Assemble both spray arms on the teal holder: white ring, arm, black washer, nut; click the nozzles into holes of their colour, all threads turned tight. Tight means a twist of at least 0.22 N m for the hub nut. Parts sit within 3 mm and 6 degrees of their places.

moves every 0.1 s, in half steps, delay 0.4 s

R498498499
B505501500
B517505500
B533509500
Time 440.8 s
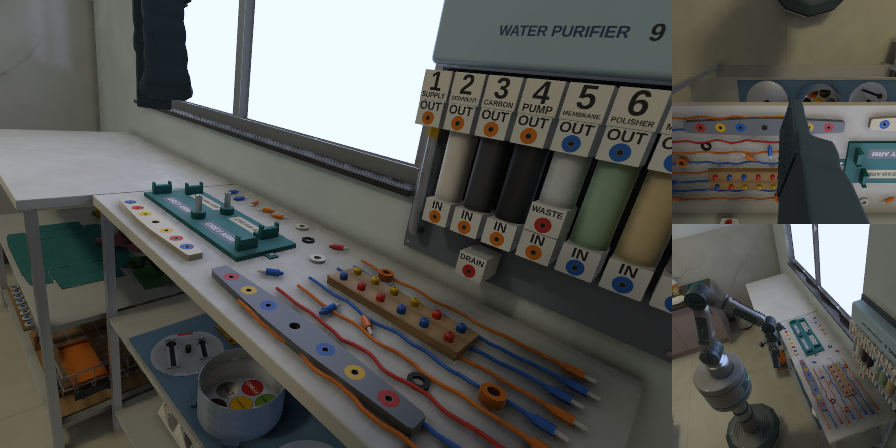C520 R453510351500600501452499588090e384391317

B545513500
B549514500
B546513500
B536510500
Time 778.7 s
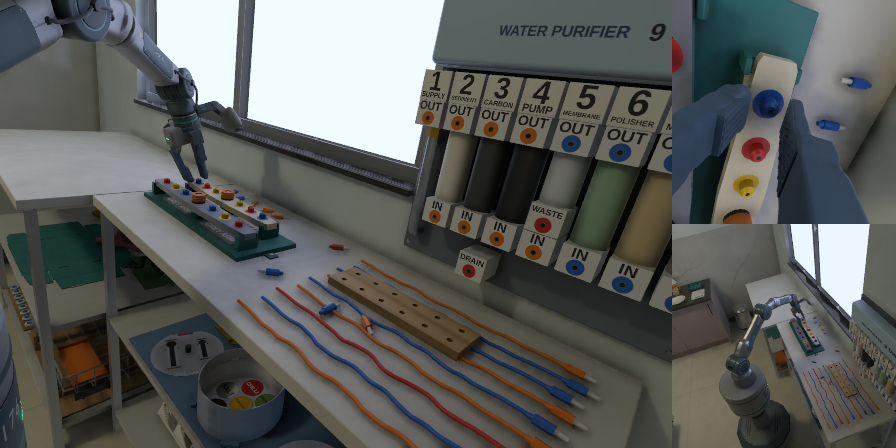C520 R411571519521595523567469567028e390482413

R496500495
R498502496
R500510497
R500516497
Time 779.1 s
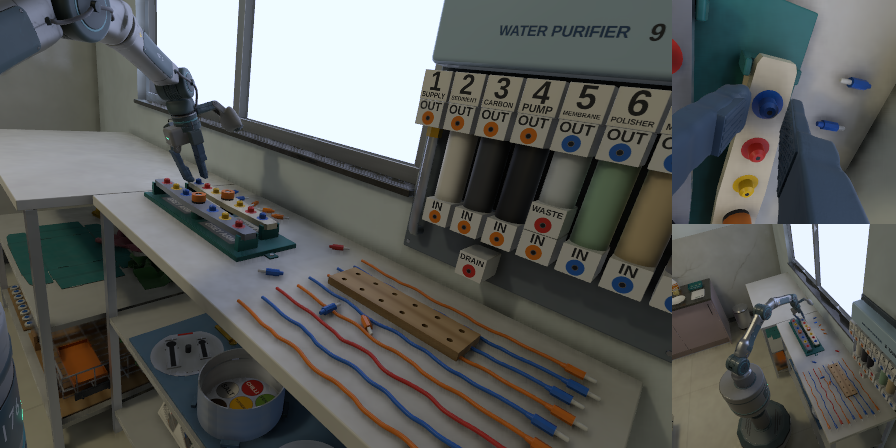C520 R411571519521595522567469567028e390482413

R501512496
hold
hold
R500498497498500499488
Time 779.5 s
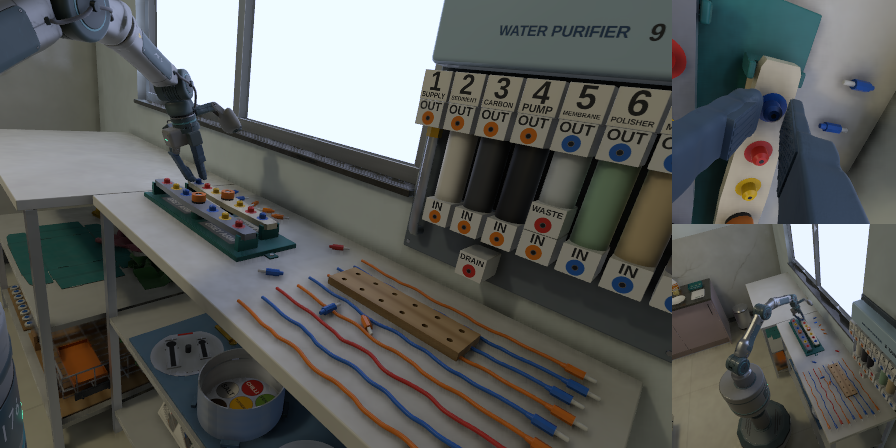C520 R410573519521595522567469567019e389482414

hold
R500498497
hold
hold
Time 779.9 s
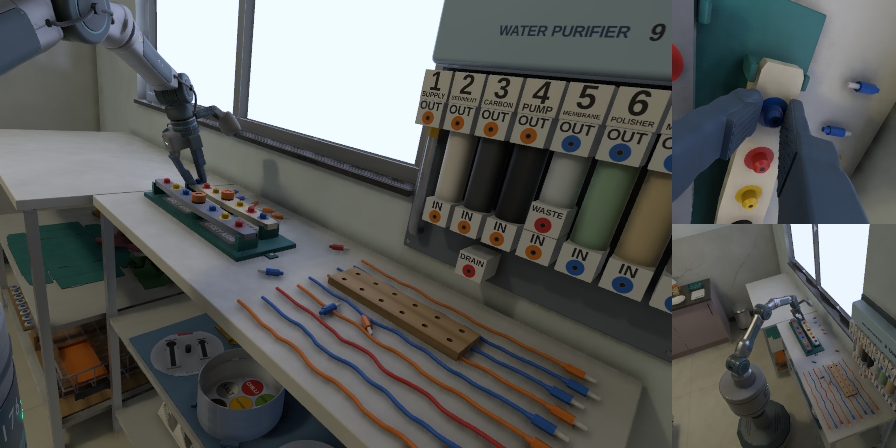C520 R411575519521595522567469567019e389483414

hold
hold
hold
hold
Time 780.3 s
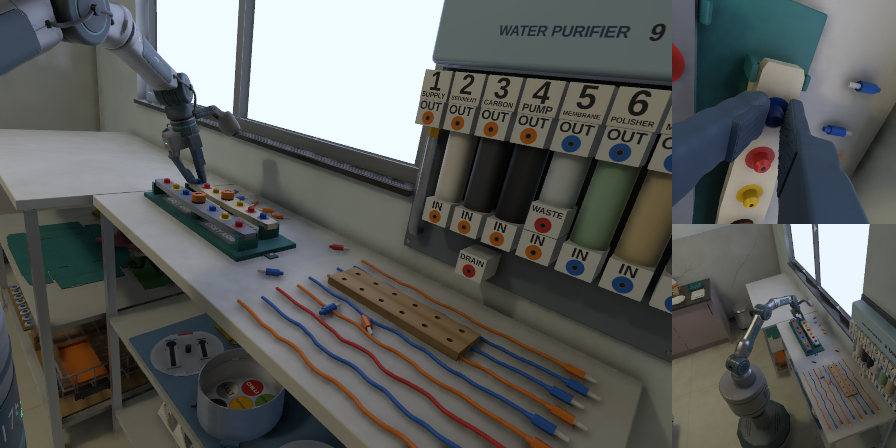C520 R410574518522595522567469567011e389483414

R501502498500500500497
hold
R501500498
R501500498
R500500497500500500506
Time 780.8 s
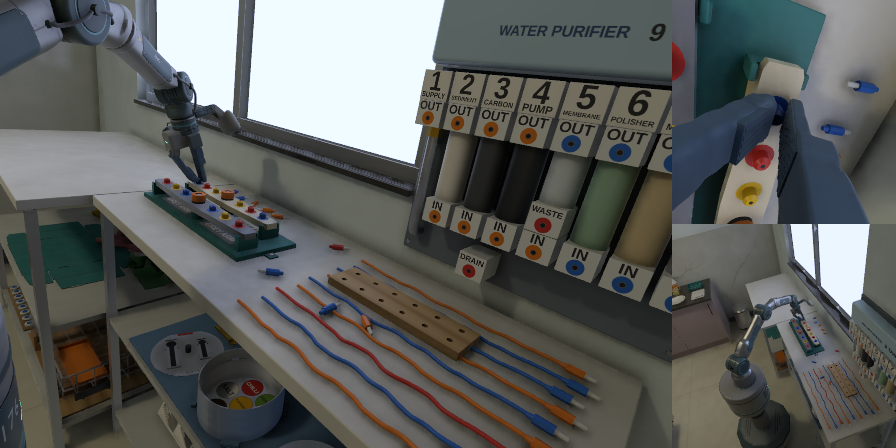C520 R410574519522595522567469567009e389483414

hold
hold
hold
R500496497
